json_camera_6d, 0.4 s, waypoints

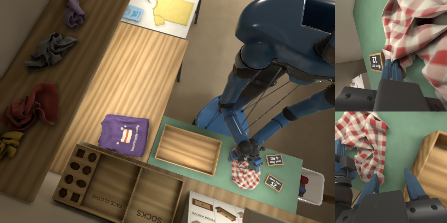R 430 304 1199, 5 49 87, -98 20 -6, 57. L 616 404 1284, 33 85 40, -26 -32 91, 3. Base. Camera 1398, 0 -27 -96
{"right": {"position": [0.430, 0.304, 1.199], "rotation": [0.203, 0.850, -0.485, -0.978, 0.201, -0.057], "gripper": 0.057}, "left": {"position": [0.616, 0.404, 1.284], "rotation": [-0.907, 0.406, -0.114, -0.260, -0.324, 0.910], "gripper": 0.003}, "base": [0.000, 0.000, 0.000]}

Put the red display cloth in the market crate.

{"right": {"position": [0.430, 0.304, 1.198], "rotation": [0.203, 0.850, -0.487, -0.978, 0.200, -0.058], "gripper": 0.057}, "left": {"position": [0.649, 0.390, 1.210], "rotation": [-0.996, 0.083, -0.024, -0.054, -0.384, 0.922], "gripper": 0.000}, "base": [0.000, 0.000, 0.000]}
